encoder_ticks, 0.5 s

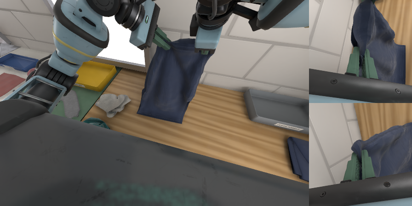R joints 138 16 -95 100 -97 96 -4, 513 -54 1197, 55 -20 -81, -82 4 -57, 7. L joints 89 32 -40 112 76 -83 -38, 516 73 1194, 42 -64 -64, -82 4 -57, 7. Torso joints 463. Base. Head 15 55. Camera 147 19 1369, 55 15 -82, 26 -97 0
3623,2228,968,3182,946,3142,2008,7,3065,2417,1594,3325,2913,1105,1621,7,463,0,0,2048,2218,2675

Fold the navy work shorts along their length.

3701,2222,986,3146,932,3154,1975,6,3151,2393,1618,3285,2913,1097,1587,5,463,0,0,2048,2217,2674
